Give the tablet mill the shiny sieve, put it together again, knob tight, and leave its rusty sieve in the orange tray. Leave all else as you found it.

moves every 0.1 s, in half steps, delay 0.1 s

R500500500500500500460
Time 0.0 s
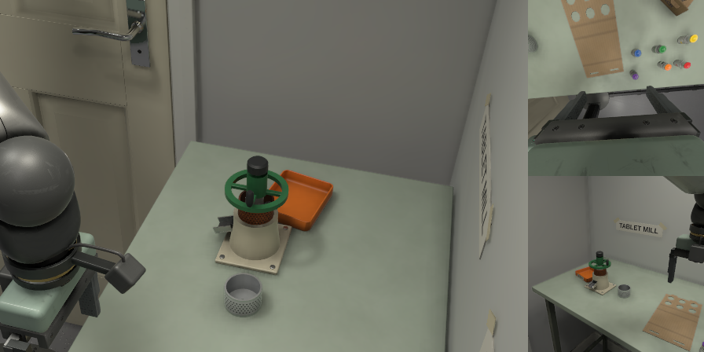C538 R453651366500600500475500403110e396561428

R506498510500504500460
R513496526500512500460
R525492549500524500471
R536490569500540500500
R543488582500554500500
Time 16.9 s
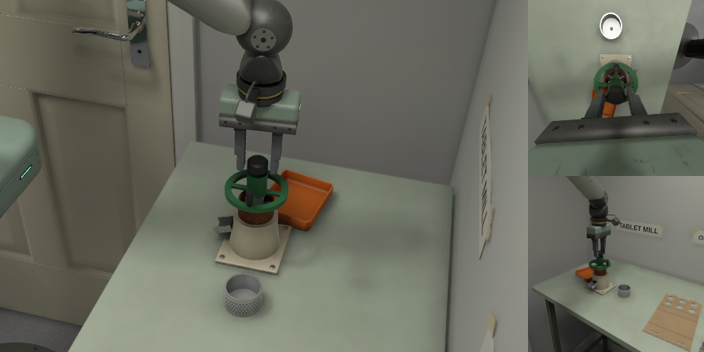C538 R504660460500600500403500524040e422562463

R500500500498558499500
R500498500498520499500
hold
hold
R500502500500498500460
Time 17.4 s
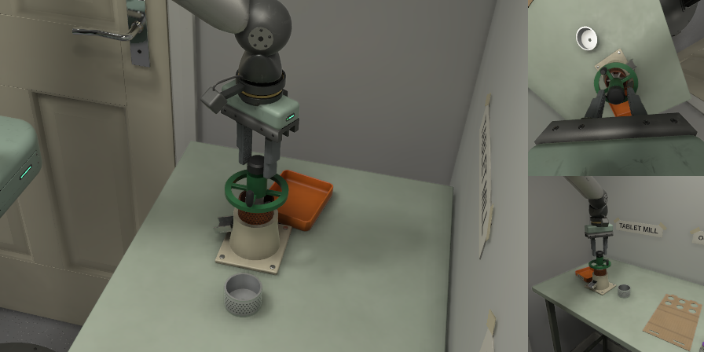C538 R503659460500600500425500566040e422562466

hold
R500500500
hold
R500500500500490500500e500502488
R500500500500450500500
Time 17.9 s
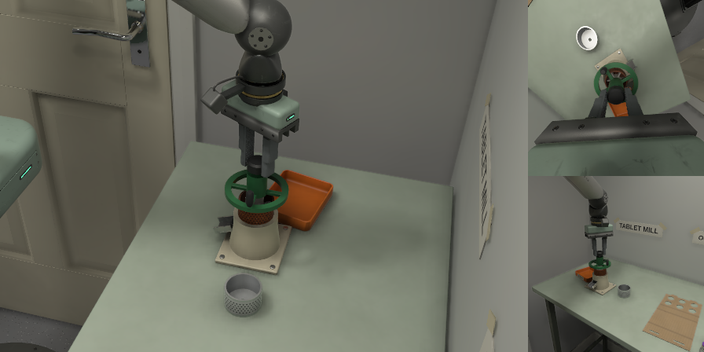C538 R503659460500600500424500566031e422562466

R500500500502410501500
R500500500500392500500
R500500500500390500500
R500500500500390500500
R500500500500390500500
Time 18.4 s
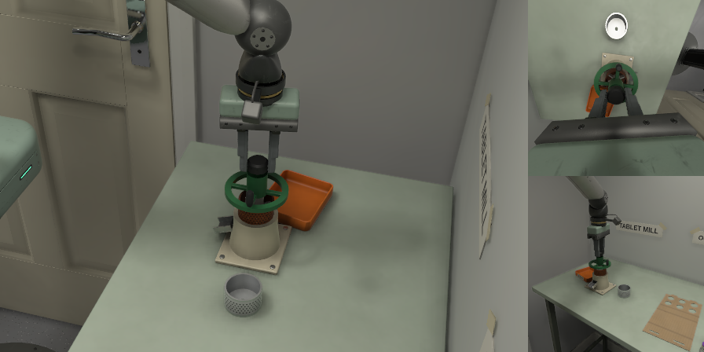C538 R503659460500600500400500493031e421562460

R500500500500390500500
R500500500500390500500e500506468
R500500500499390502500
R500500500500390500500
R500500500500390500500
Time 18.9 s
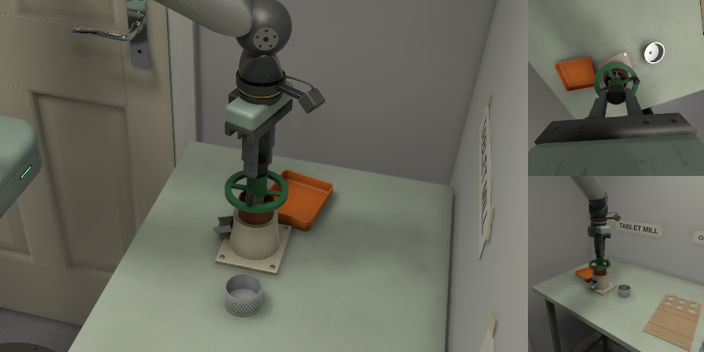C538 R504659460500600500456500410031e421564453

R500500500500390500500
R500500500500390500500e501512466
R500500500500390500500
R500500500500392500500
R500500500500392500500
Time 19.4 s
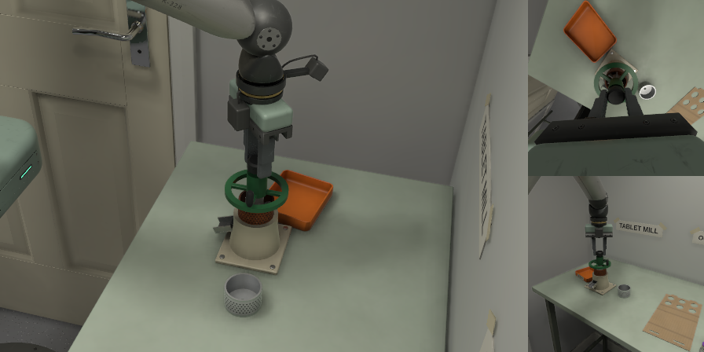C538 R504659460500600500556500417031e421566444

R500500500500390500500e501518462
R500500500500390500500
R500500500500390500500
R500500500500390500500
R500500500500390500500e503526463
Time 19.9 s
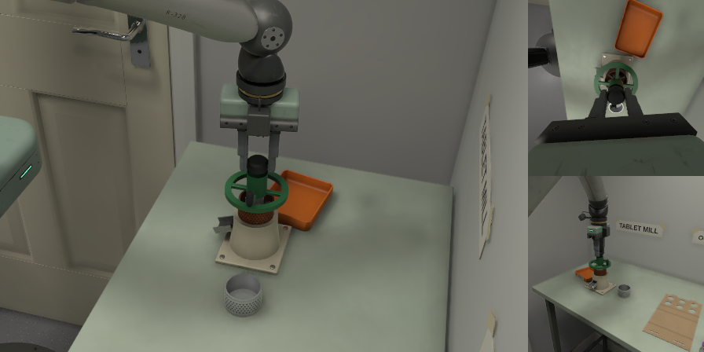C538 R503659460500600500600500506031e422571435

R500500500500390500500
R500500500500390500500
R500500500500402500500
R500500500500442500500
hold
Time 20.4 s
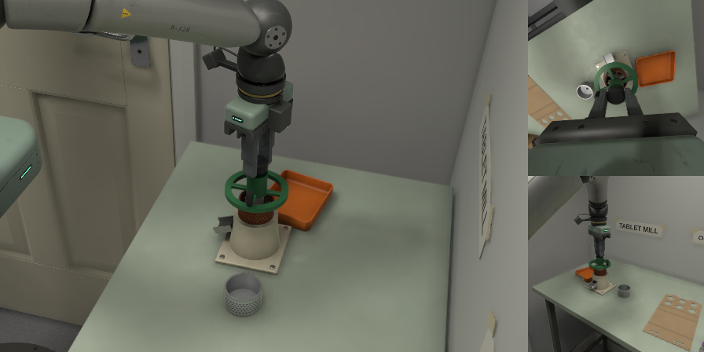C538 R503659460500600500548500588031e423578426

hold
R500500500500500500510
R500500500500500500509
hold
R500500500500528500500
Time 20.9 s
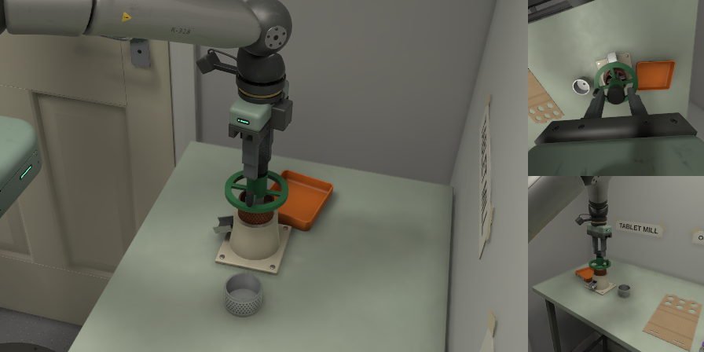C538 R503659460500600500540500592041e423578426

R500500500500574500500e497484517
R500500500500602500500
R500500500500608500500
R500500500500610500500
R500500500500610500500
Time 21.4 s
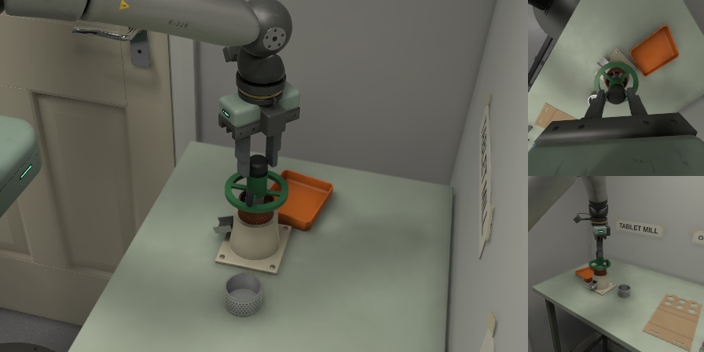C538 R503659460500600500588500547040e422574431

R500500500500610500500e497480533
R500500500500610500500
R500500500500610500500
R500498500500610500500
R500500500500608500500
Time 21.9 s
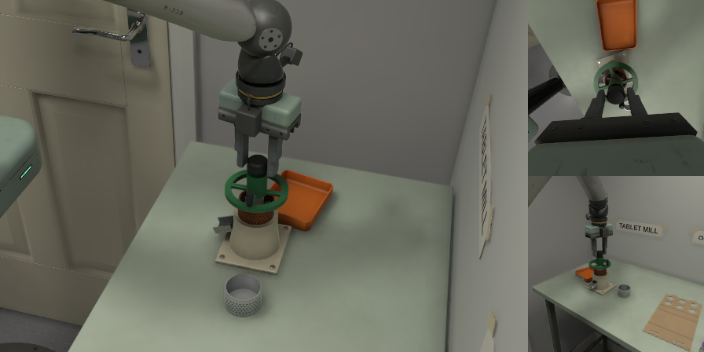C538 R503659460500600500584500446040e421568441

R500500500500608500500e500490528
R500500500500610500500
R500500500500610500500
R500500500500610500500
R500500500500610500500
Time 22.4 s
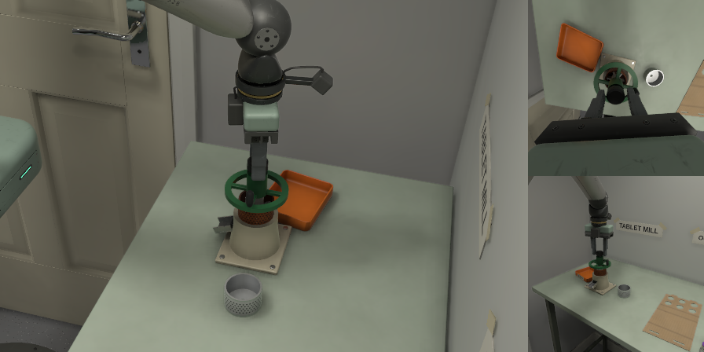C538 R503659460500600500496500400040e421564450

R500500500500610500500
R500500500500608500500e501496522
R500500500500608500500
R500500500500610500500
R501500503500610500500
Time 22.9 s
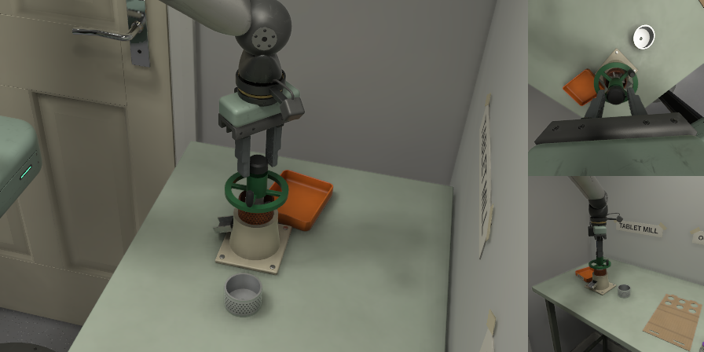C538 R503659460500600500412500453040e421563457

R500500500500610500500
R500500500500610500500
R500500500500608500500
R500500500500580500500
R500500500500536500500
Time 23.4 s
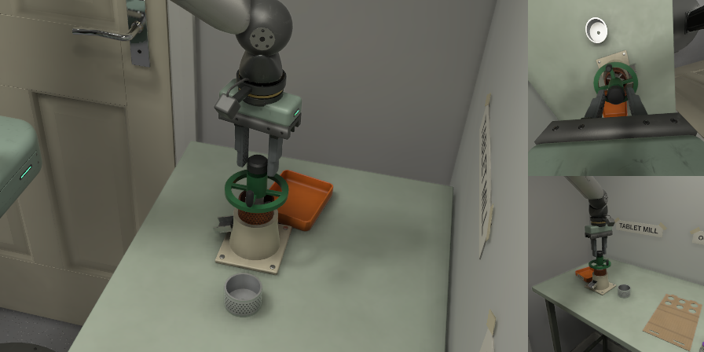C538 R503659460500600500415500552040e422562465

R500500500500508500500
R500500500
R500500500500500500460
hold
hold
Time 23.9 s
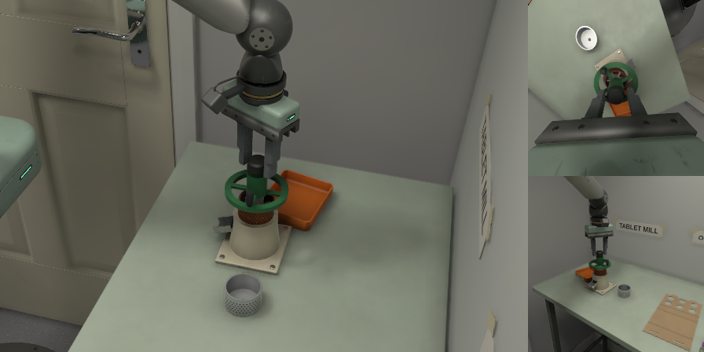C538 R503659460500600500425500566031e422562466

hold
hold
R500500500500470500500e498500487
R500500500500426500500
R500500500500398500500
R500500500500390500500
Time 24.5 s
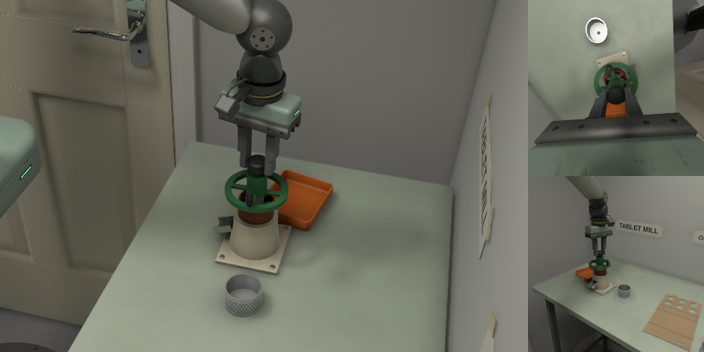C538 R503659460500600500406500534031e422562464

R500500500500390500500
R500500500500390500500
R500500500500390500500e498506467
R500500500500390500500
R500500500500390500500
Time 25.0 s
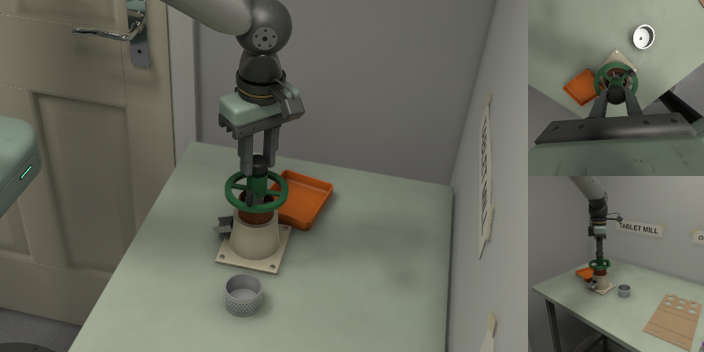C538 R503659460500600500423500436031e421563457

R500500500500390500500
R500500500500390500500
R500500500500392500500
R500500500500392500500
R500500500500390500500e500514463
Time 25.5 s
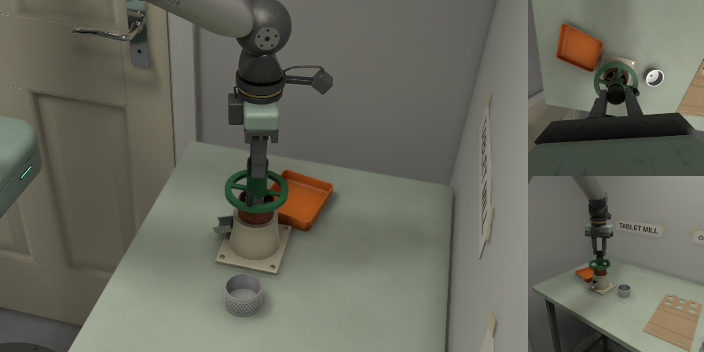C538 R503659460500600500516500401031e421565449

R500500500500390500500
R500500500500390500500
R500500500500390500500
R500498500500390500500
R500498500500390500500e504520461
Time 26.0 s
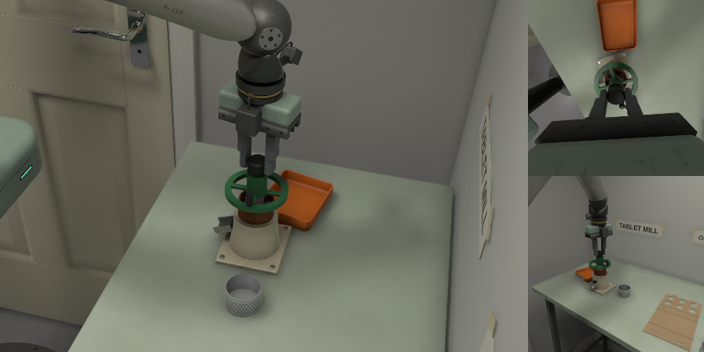C538 R503659460500600500594500465031e421568440

R500498500500390500500
R500498500500392500500
R500498500500392500500
R500498500500390500500
R500498500500390500500e506532462
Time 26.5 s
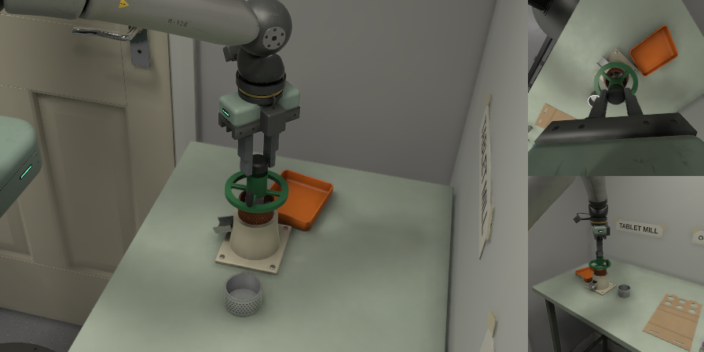C538 R503659460500600500577500563031e422574431

R500498500500420500500
R500498500500464500500
hold
hold
R500498500500500500510
